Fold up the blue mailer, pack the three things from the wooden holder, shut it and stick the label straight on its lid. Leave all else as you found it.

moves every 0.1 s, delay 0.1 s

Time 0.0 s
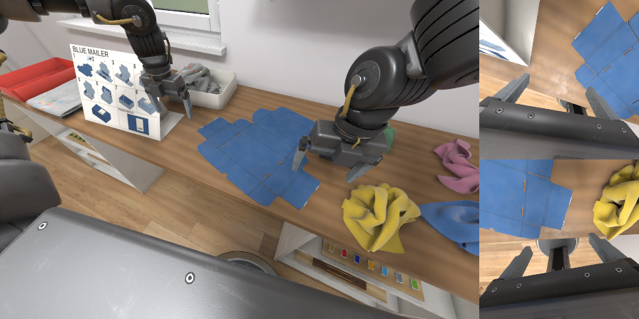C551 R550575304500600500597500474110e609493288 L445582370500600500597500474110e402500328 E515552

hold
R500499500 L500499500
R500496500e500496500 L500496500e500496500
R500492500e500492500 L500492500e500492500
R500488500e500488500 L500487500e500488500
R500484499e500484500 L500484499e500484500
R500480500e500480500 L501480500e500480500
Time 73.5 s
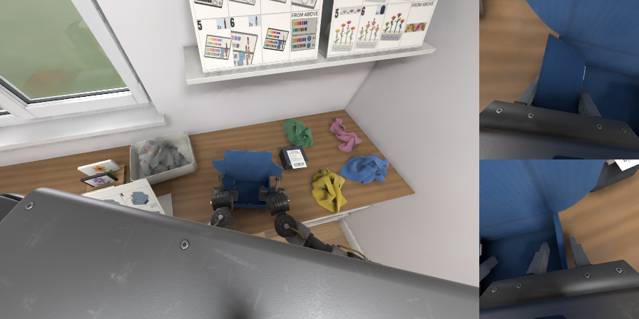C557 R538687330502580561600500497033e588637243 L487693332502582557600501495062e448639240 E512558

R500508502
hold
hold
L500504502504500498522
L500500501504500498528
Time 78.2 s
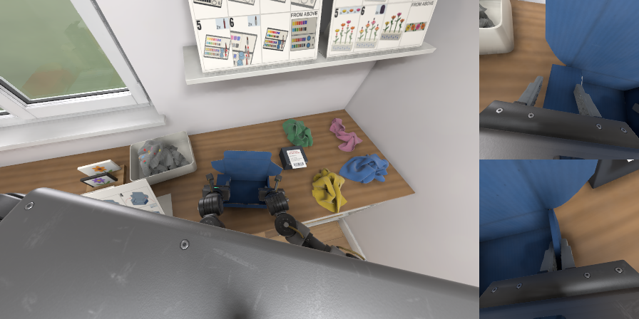C557 R538689331502580560600500496009e586637241 L479676333503569573600500496062e436638235 E512558

L498507501497500481500
L499507501497501480500e448493510
L500507500497501482500
L501506499497502484500
L502504499498501490500
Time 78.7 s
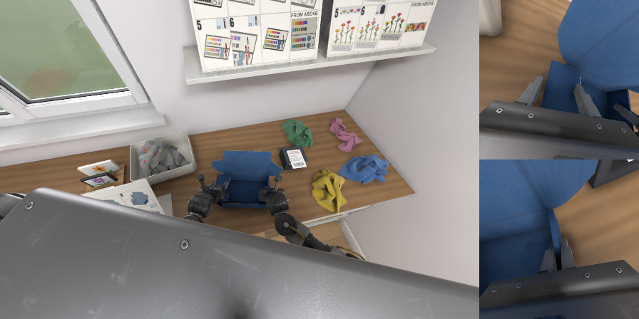C557 R539689331502580560600500496009e586637241 L479679333522568570596471497062e417636237 E512558

L501502500499501496500
hold
L500500501499501500472
hold
L500500501500500500500
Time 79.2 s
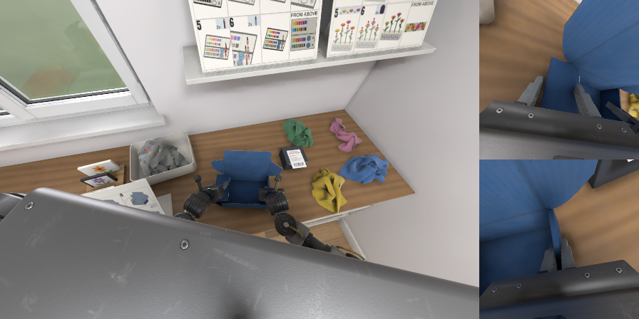C557 R538689331502580560600500496009e586637241 L479680333529567568593463497062e411634239 E512558

hold
hold
hold
L502501500500500501500
L509503500498500506500
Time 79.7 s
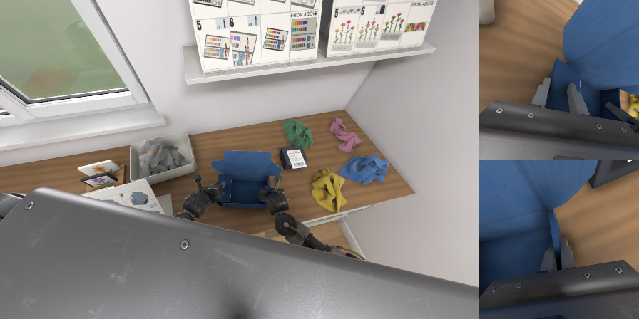C557 R538689331502580560600500496009e586637241 L479680333529567569593463497034e411634239 E512558

L517506500497501512496
L515510500495502517500
L508515500494502519490
L500518501494501520500
L498519500494500519490
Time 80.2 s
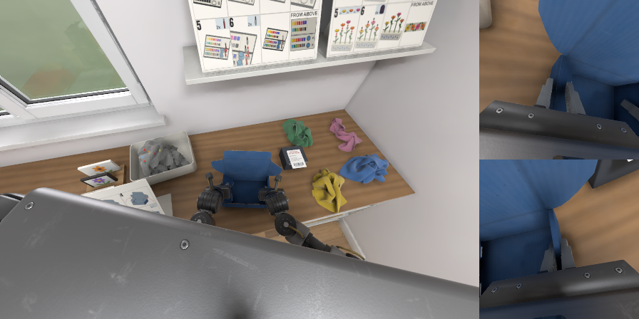C557 R538689331502580560600500496009e586637242 L483684333514576564599485496025e426638241 E512558

L496520500496500513500
L495523500497500506491
L495520500
L498514500498500500496
hold
